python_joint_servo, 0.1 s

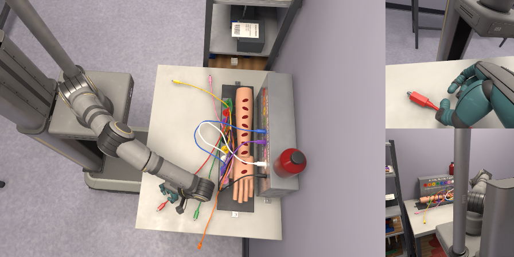R joints 49 69 33 58 138 -101 36, 374 -302 849, -25 -41 -88, -74 67 -10, 5, tips 15 27 91, 15 53 92, 6 37 62. Torso joints 552. Base. Camera 489 -413 1901, -3 35 -94, 100 8 -1
arm.servo_j([0.860, 1.202, 0.570, 1.006, 2.401, -1.771, 0.625])
arm.gripper.move(0.005)
arm.move_thumb(0.015, 0.027, 0.091)
arm.move_index(0.015, 0.053, 0.092)
arm.move_middle(0.006, 0.037, 0.062)
torso.move(0.552)
base.move(0.000, 0.000, 0.000)

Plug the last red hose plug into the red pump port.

arm.servo_j([0.857, 1.232, 0.561, 0.968, 2.389, -1.769, 0.604])
arm.move_thumb(0.015, 0.026, 0.091)
arm.move_index(0.015, 0.053, 0.091)
